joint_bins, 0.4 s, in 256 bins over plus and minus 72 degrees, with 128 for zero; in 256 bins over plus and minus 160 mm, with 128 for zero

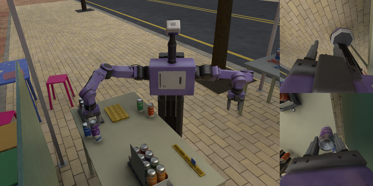R joints 124 49 48 58 81 110 -62, 592 -465 258, -1 1 -100, 46 -89 -1, 49. L joints 146 100 52 129 -30 -141 84, 355 392 225, 0 0 -100, -6 -100 0, 53. Torso joints 738. Base. Camera 1612 -43 1057, -86 -12 -49, -10 99 -6

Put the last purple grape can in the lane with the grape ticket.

127 127 128 127 128 128 128 111 129 127 126 126 126 131 125 143 128 78 133 109
